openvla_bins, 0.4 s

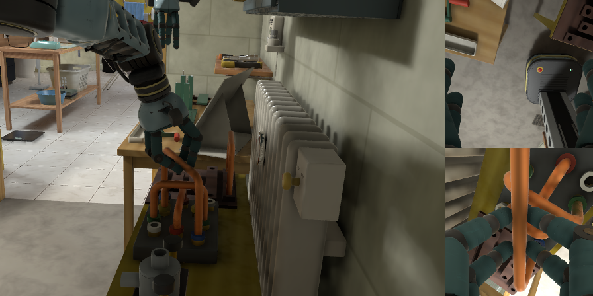R -78 24 803, 28 86 44, -85 43 -31, 9, tips 19 -12 130, 19 13 130, -19 13 130, -19 -12 130. L -158 -295 1193, -6 95 29, 28 30 -91, 112, tips 19 66 131, 19 -66 131, -19 -66 131, -19 66 131. Base. Camera 1119, 6 -95 -30

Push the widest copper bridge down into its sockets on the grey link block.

129 129 129 128 128 128 0 128 121 130 128 138 132 128 142 134 128 117 134 128 128 128 128 128 128 255 128 128 128 128 128 128 128 128 128 128 128 128 128 128 128
